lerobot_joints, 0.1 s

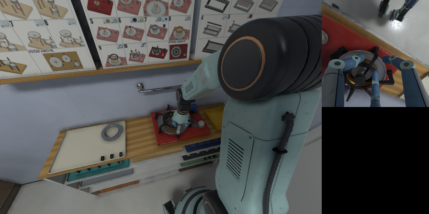R joints 11 12 124 2 38 -94, 363 -75 150, -1 0 -100, 16 99 0, 45, tips 0 -37 147, 24 14 147, -23 14 147. Torso joints 285. Base. Head -23 45. Camera 47 179 719, 65 -27 -71, -39 -92 0
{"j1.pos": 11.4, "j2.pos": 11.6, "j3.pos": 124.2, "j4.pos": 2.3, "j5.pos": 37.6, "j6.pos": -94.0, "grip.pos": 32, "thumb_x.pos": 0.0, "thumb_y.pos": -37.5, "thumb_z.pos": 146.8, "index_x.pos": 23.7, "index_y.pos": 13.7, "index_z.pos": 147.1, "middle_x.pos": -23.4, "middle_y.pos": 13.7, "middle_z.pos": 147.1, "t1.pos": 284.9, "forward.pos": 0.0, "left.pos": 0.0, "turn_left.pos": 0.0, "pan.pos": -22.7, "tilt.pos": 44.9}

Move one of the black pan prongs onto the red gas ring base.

{"j1.pos": 11.5, "j2.pos": 11.5, "j3.pos": 124.2, "j4.pos": 2.4, "j5.pos": 37.6, "j6.pos": -94.0, "grip.pos": 23, "thumb_x.pos": 0.0, "thumb_y.pos": -25.0, "thumb_z.pos": 146.8, "index_x.pos": 20.1, "index_y.pos": 11.5, "index_z.pos": 147.0, "middle_x.pos": -19.8, "middle_y.pos": 11.4, "middle_z.pos": 147.1, "t1.pos": 284.9, "forward.pos": -0.1, "left.pos": 0.0, "turn_left.pos": 0.0, "pan.pos": -22.5, "tilt.pos": 44.9}
